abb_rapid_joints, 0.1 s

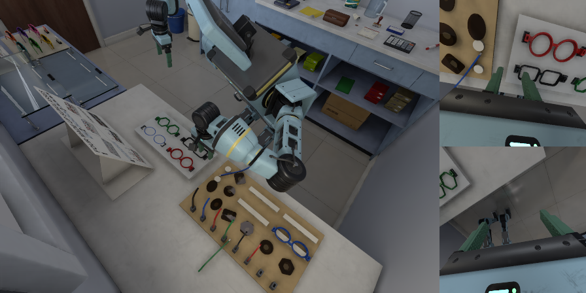R joints 21 132 40 118 134 -86 46, 401 -278 204, 0 0 -100, 0 -100 0, 110. L joints 130 51 -77 119 -79 104 85, 453 226 82, -1 0 -100, 28 -96 -1, 40. Torso joints 254. Base. Camera 702 662 793, -35 -49 -80, -85 52 6
T_ROB_R: MoveAbsJ [21.2,131.9,39.6,117.7,133.9,-85.9,46.4], vmax, fine, tool0;
T_ROB_R: g_MoveTo 110.0;
T_ROB_L: MoveAbsJ [130.4,51.0,-76.6,118.5,-79.0,103.6,85.5], vmax, fine, tool0;
T_ROB_L: g_MoveTo 40.2;
Set_torso [254.2];
Set_base [0.0,0.0,0.0];

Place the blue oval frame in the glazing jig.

T_ROB_R: MoveAbsJ [21.2,132.0,39.6,117.7,133.9,-85.9,46.4], vmax, fine, tool0;
T_ROB_L: MoveAbsJ [129.2,60.4,-74.8,121.2,-78.9,104.7,78.7], vmax, fine, tool0;
